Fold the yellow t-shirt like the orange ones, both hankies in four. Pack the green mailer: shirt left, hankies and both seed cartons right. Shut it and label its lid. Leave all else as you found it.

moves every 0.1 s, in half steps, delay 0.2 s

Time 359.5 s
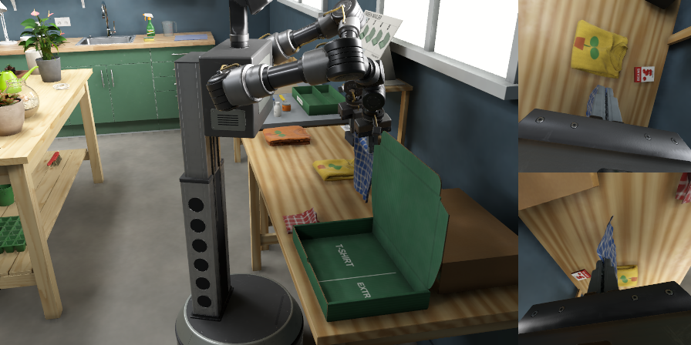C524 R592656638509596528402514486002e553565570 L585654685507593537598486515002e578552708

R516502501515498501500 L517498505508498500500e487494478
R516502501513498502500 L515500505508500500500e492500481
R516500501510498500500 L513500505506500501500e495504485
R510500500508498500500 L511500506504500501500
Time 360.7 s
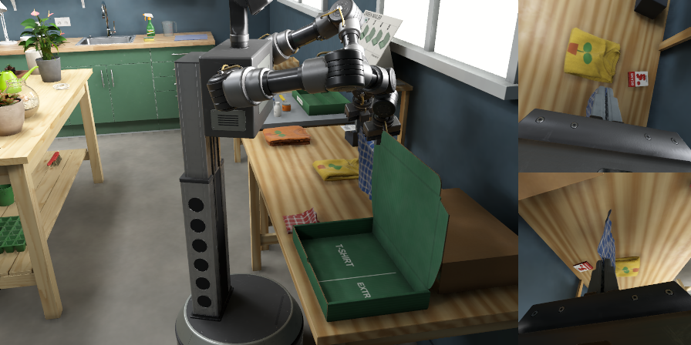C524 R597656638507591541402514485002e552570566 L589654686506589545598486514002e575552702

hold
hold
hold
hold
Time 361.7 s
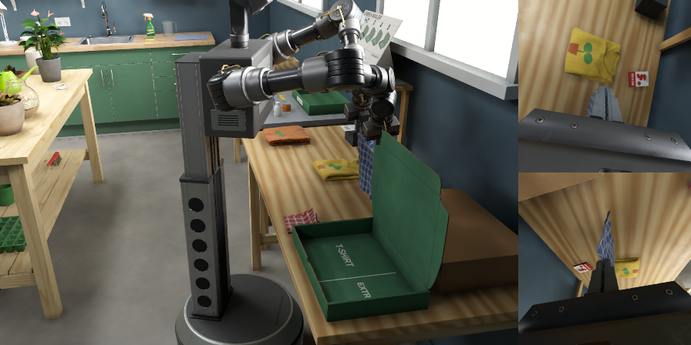C524 R596656637507592538402514485002e552569567 L588654686506589544598486514002e576552703

R473510497477502497500 L473510497494500499500
R477514497477504497500e512476538 L477514497494500499500
R485518497481502496500e512482538 L485520497494502499500
R498526500487502496500 L498528500
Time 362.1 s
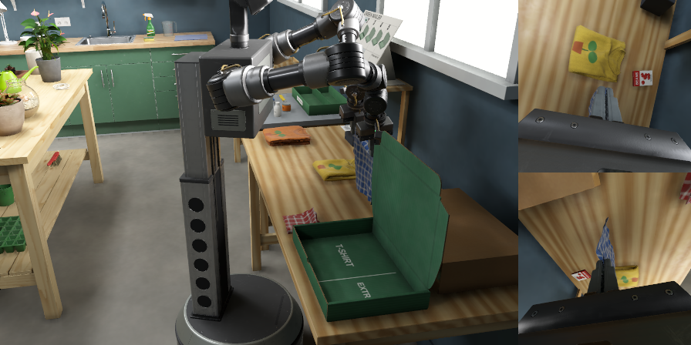C524 R591659637510596525402514485002e554565573 L584656685507591541598486515002e577553705

R513532502 L513532502500500498500
R521534502500500498500 L523532502499500496500
R525534503501500496500 L527530503499500496500
R529528504501500494500 L527528505499500496500
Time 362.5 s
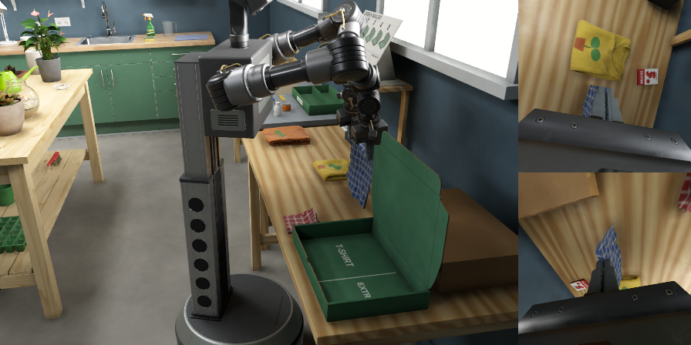C524 R591664637512598517402515486002e557567577 L584662686508592539598485515002e579557704

R528528507501500494500 L528528507499500496500
R530526506501500494500 L530528506497500496500
R529528504501500494500 L529528504497500496500
R531526504 L529526504499502496500
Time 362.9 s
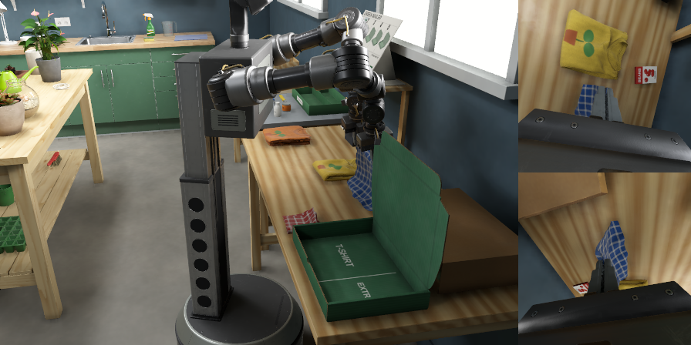C524 R597671638516597518403518486002e559573579 L590668686510592539597483515002e581562705

R529528504501500496500 L529526504499502496500e514532507
R529526504501500494500 L529526504e517536513
R529528504501500494500 L529528504497500496500e512530508
R529526504501500494500 L530528506
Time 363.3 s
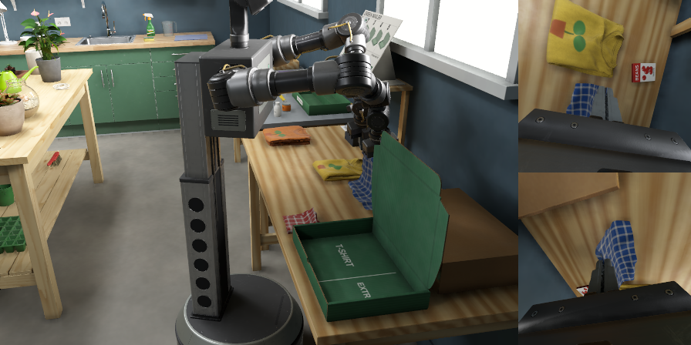C524 R603676639519596518403521486002e561578582 L596673687513592537597481514002e584569706

R527528505501500494500 L530528506499500496500
R527528505500500492500 L527528505499500494500
R529528504500500492500 L527528503
R529528502501500494500 L529528504497502496500e510530508
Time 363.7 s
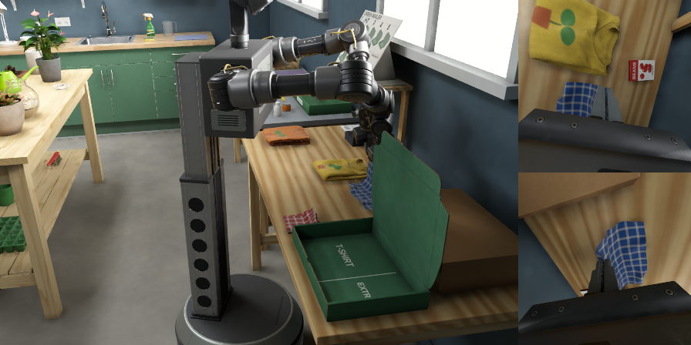C524 R610682640523596519404526486002e563584584 L602679688515592537597479515002e585574706

R529526504499500494500 L529528504497502496500e513538516
R527528505499500494500 L528528507
R527528505501500494500 L526528505497500496500
R523524503501500494500 L523524503
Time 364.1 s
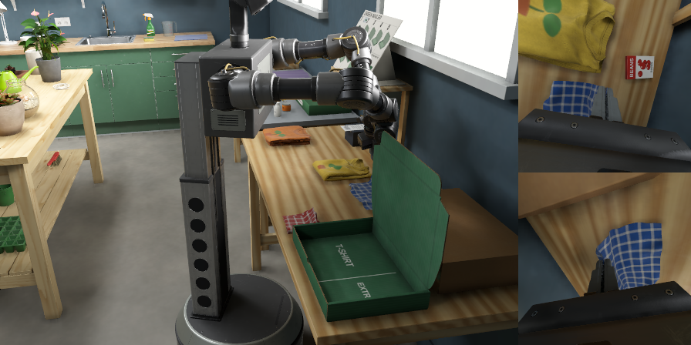C524 R615687640526595519405529486002e564588587 L608684689517592535596477514002e587579708

R521518502499500494500 L521520502499500496500
R515514503499500496500 L516514501
R511510502 L511510502e503516505
R506506501500502498500
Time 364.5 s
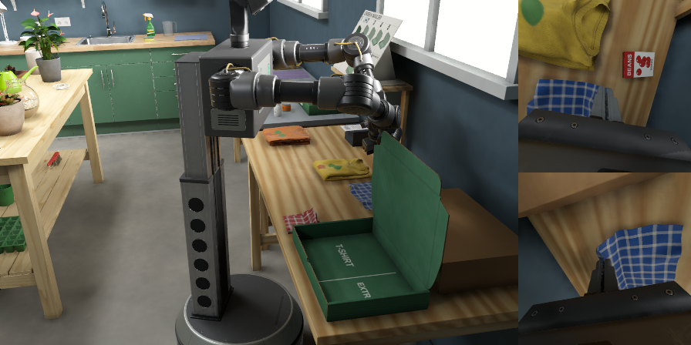C524 R620693641530594519407533485002e565593590 L613690690519592535596475515002e588585708

L500502502
L500500500
hold
hold
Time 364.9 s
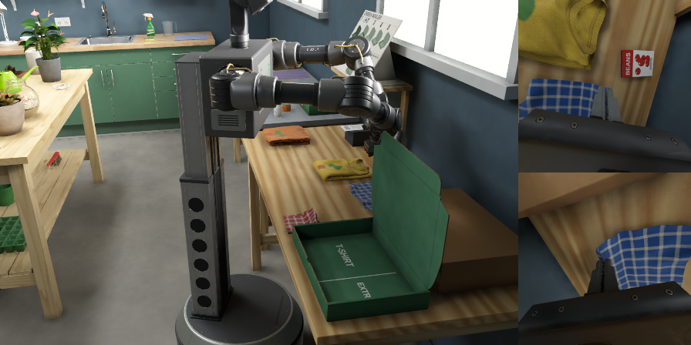C524 R622694641531593518407534486002e565594590 L614691690519592535596475515002e588586709

R496500499500496500500 L496500499498500498500
R494500499500494498500 L491502498497500496500
R489502498498492498500 L485502497497498495500
R485502497496490499500 L481502496496498493500
